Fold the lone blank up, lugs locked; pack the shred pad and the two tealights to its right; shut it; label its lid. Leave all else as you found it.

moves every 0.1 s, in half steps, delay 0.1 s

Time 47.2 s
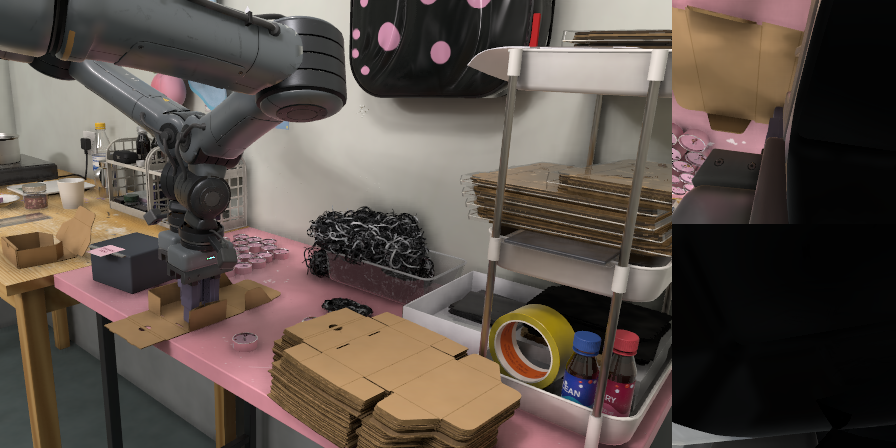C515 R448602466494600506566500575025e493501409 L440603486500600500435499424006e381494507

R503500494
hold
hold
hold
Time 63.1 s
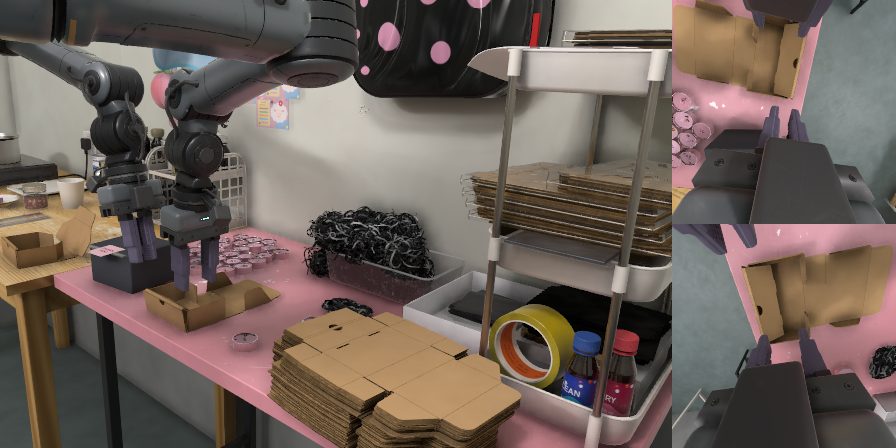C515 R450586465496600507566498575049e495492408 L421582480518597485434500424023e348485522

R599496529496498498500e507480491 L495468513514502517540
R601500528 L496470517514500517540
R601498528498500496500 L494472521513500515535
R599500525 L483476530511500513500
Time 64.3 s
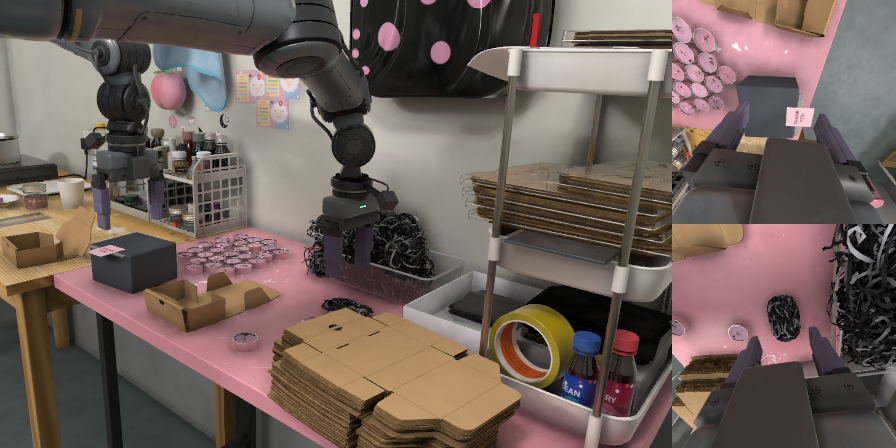C515 R510584481500600500564500577068e490489415 L410571500499600500436499423094e346474521

hold
R500500500500500500500
hold
R500490500500500500490 L517502492500502500460
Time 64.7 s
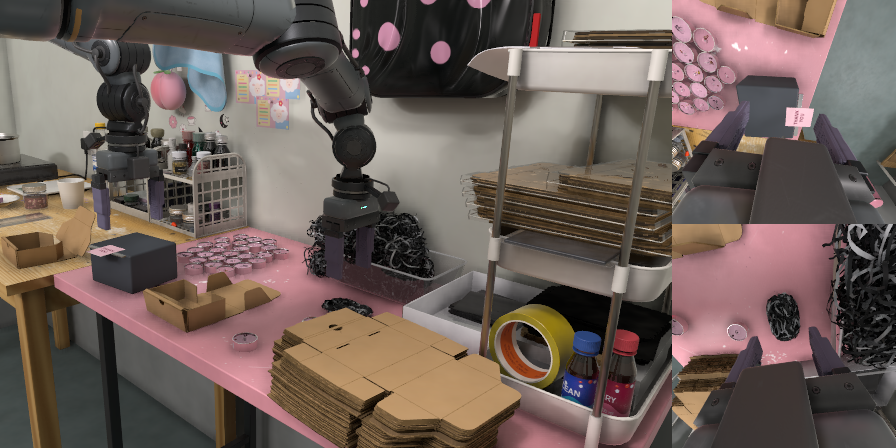C515 R510584481500600500564500577068e490489415 L410571500499600500436499423094e346474521

R500470500 L548506479500502500460e553498489
R492462497e513470489 L574508471500502498460
R475472488e518472478 L579508468
R454488480 L573514469500502500460
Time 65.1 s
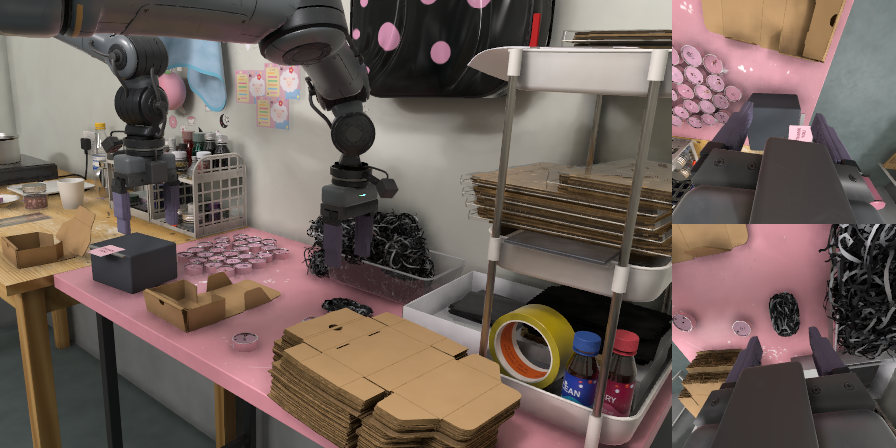C515 R508578481500600500564500577062e491485414 L421572496500600500434500424078e356474519

R441502476 L569522469500502500460
R439508474 L559538470500502498462
R439508474500502500500 L544558474
R435508474 L528570481502500500500
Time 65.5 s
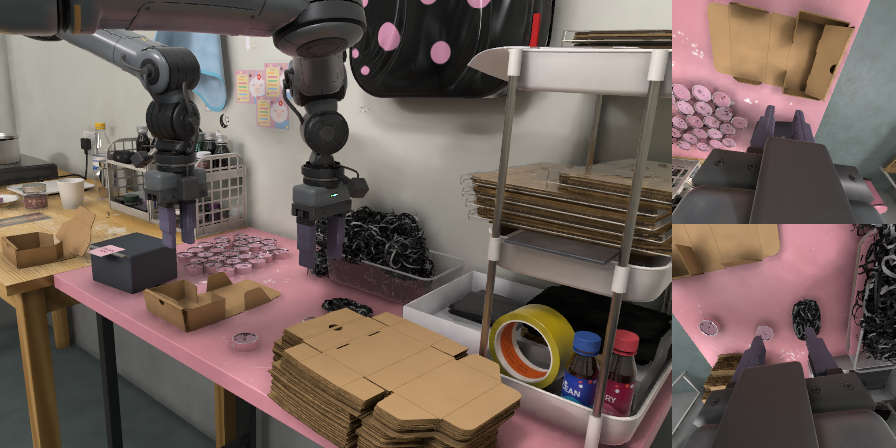C515 R494579475501600500565499576058e497484406 L436581488500600499433500425018e374481512

R435510474e507490489 L521566486
R437510474e504480496 L513554491
R439508474 L506542497
R437510476498502502500 L502536500
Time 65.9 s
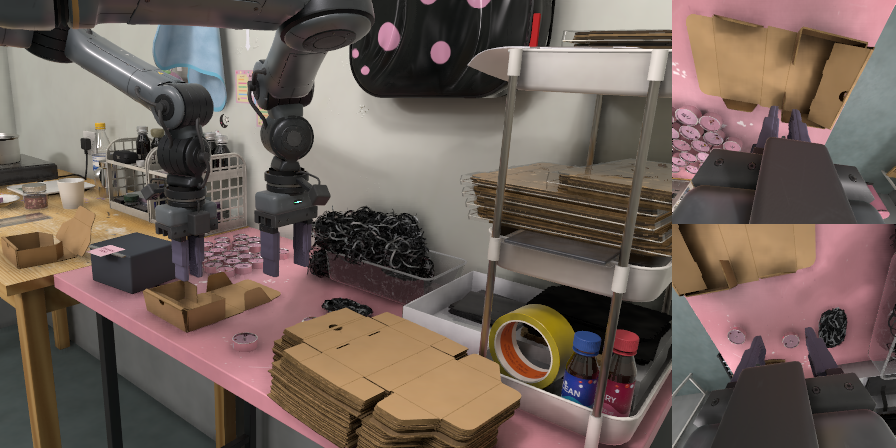C515 R482580470501600501565499576058e498482405 L439592486500600500434500425018e379487509

R437510474 L500534500
R437508474 L500532502
R439508474 L500532502
R439508474500500500500 L500524500500500500488
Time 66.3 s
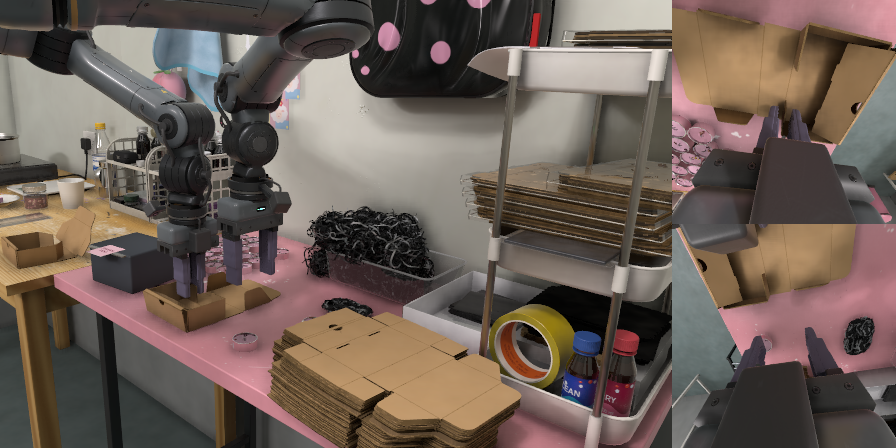C515 R468583464500600500566500575058e498484404 L439600486500600500434500425018e380492508

R437508476 L500512500
R437510476e491506513 L500506500
R437510476e489506515 L500508502e502502500
R443510489505502506500e493512509 L500510500e506500497
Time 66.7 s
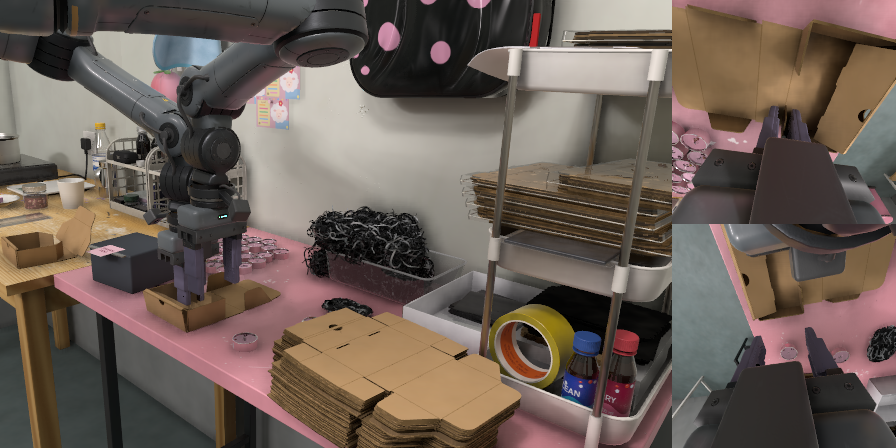C515 R455585459500600500566500575058e497486406 L439603486500600500434500425017e380495507

R447512515511502513500
R455516532516500519500
R459522536516500519500
R470528525511500515500
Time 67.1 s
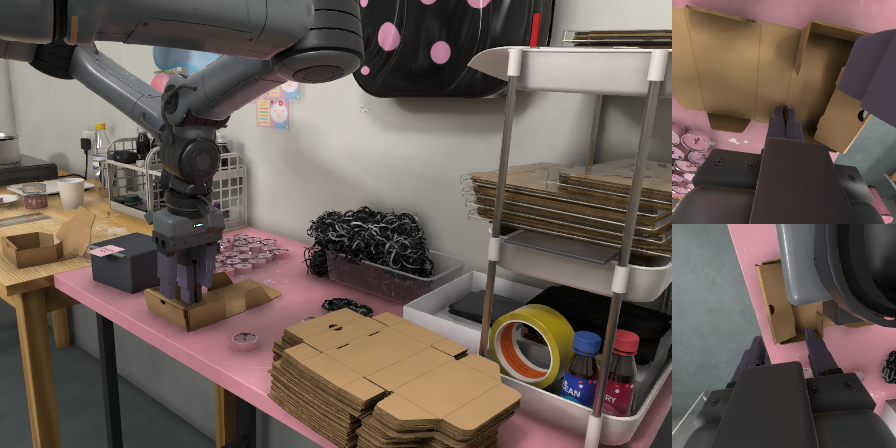C515 R443588464489599510566500575058e496492406 L440603486500600500433500425006e381494507

R487534511
R498538500
R500538498
R498530498500500500472
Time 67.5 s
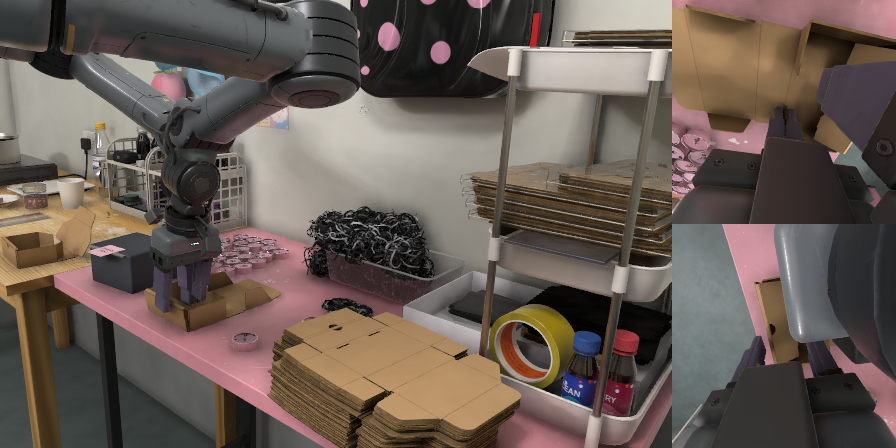C515 R441595465486598512566500575058e496497406 L440603486500600500433500425006e381494507

R498514498
R498502496
hold
hold
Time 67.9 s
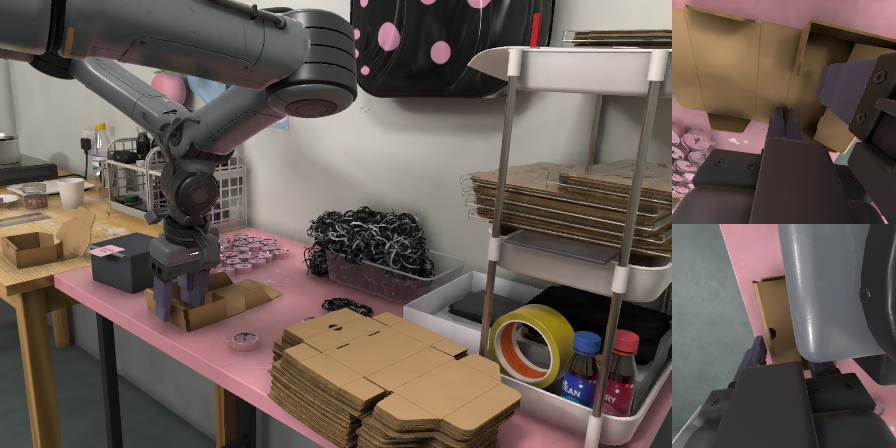C515 R440598465486598512566500575048e495499406 L440603486500600500433500425006e381494507

R500500498
hold
hold
hold
R498500496500500498490
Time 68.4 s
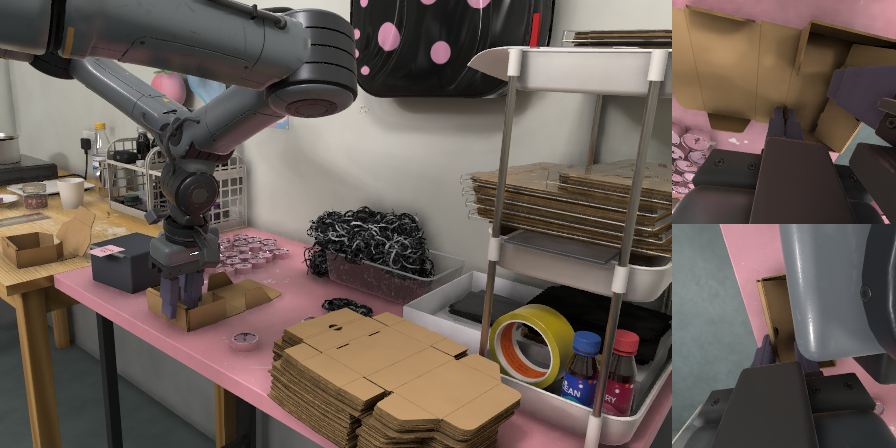C515 R441598465486598512566500575030e495499406 L440603486500600500433500425006e381494507

R497500492498500496490 L498510498500500500512
R495500492496500496487 L498504498
R498500496495500494500 L498494498
R498502498497500494494 L500466500
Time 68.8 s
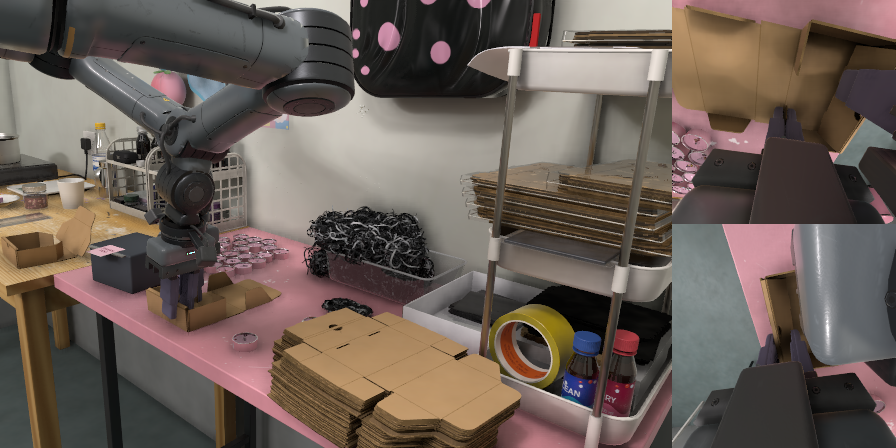C515 R440598464489599510566500575021e494499408 L439602486500600500433500425011e381494507

R498502500498500496500 L502438502498500498495
R500500500 L500438498491500491482
R500500500500500498500 L491454495484500481500
R498500498500500496500 L483472492480500476500
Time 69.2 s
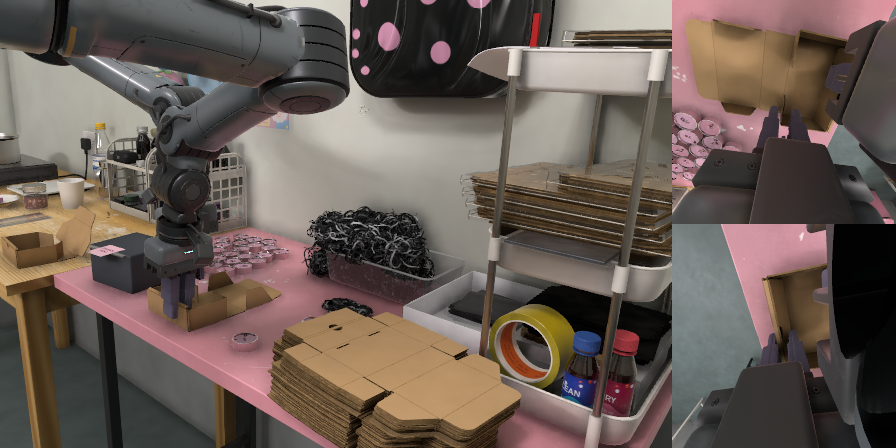C515 R440598463491599509566499575015e493499410 L439590486507600494433500425016e372488513

R498500498498500496500 L481484488477500474500
R500500500 L476490476475500474500e407514533
R500502500500500498500 L470496463475502474500
R498502500500500496500 L467506451482502480500
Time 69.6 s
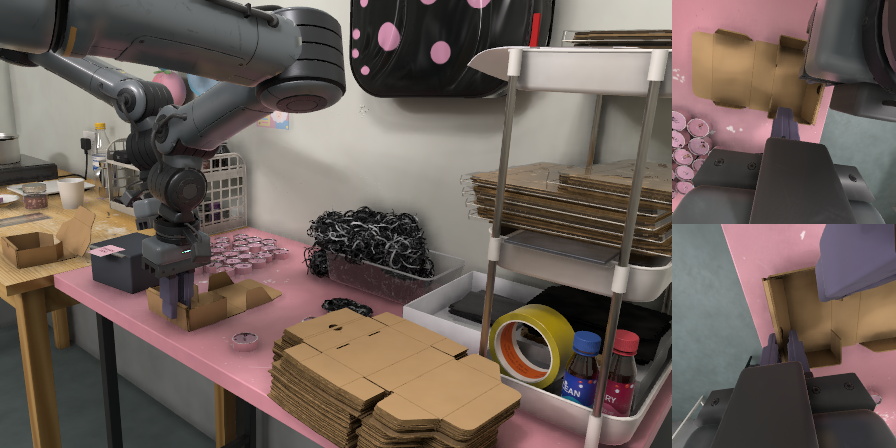C515 R440598463493599508566499575015e492498411 L435588482524595479433500426000e357490519

L467516447489500487500
L481518466
L495516488498500498500
L502512502
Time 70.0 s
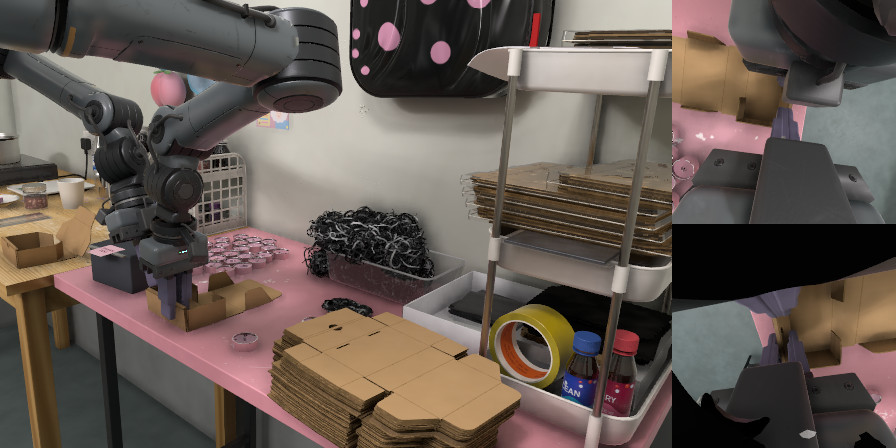C515 R439598463495600508566498575015e491498412 L429591473532591472433500426000e346496521

L502510504
R500500498 L500510502
hold
R500500498500500500485
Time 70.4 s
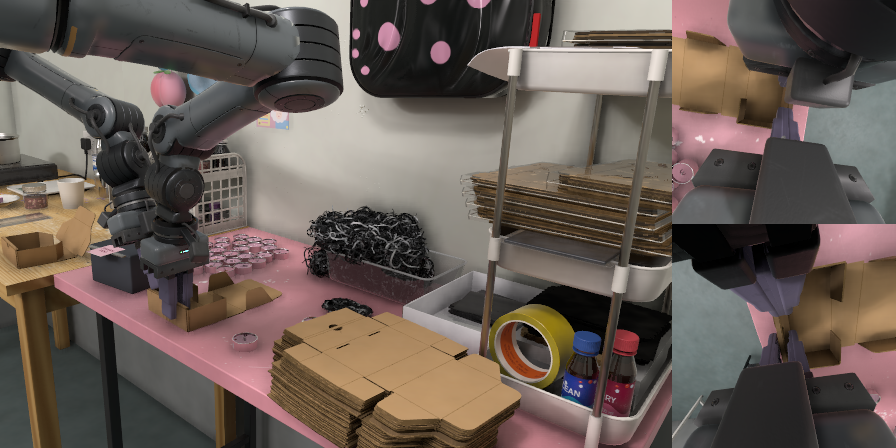C515 R440598463495600508566498575015e491498412 L430592474532590472433500426000e346497521

R500500500
hold
hold
hold
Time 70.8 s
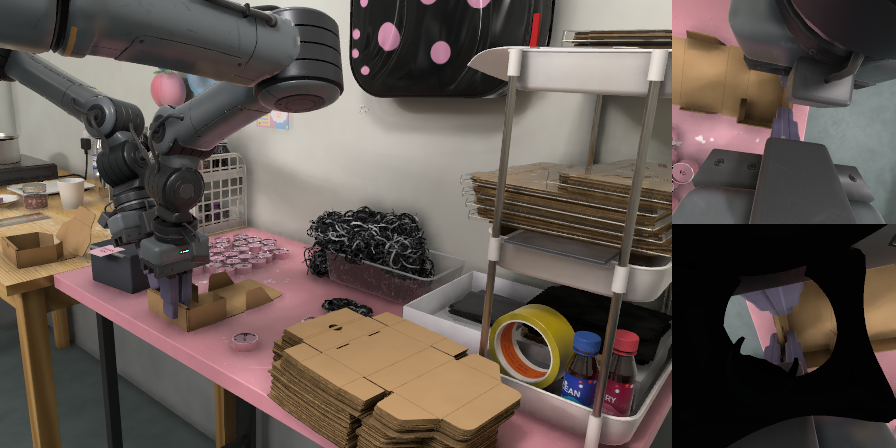C515 R440598463495600508566497575010e491498412 L430592474532590472433500426000e346497521

hold
R500500500498500500509
hold
hold
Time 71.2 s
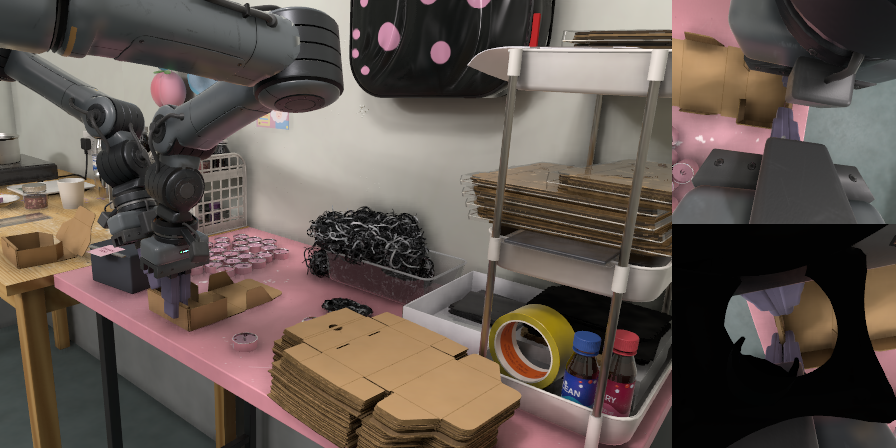C515 R440598463494600508566498575007e491498412 L430592474532590472433500426000e346497521

hold
hold
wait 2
L498510500
hold
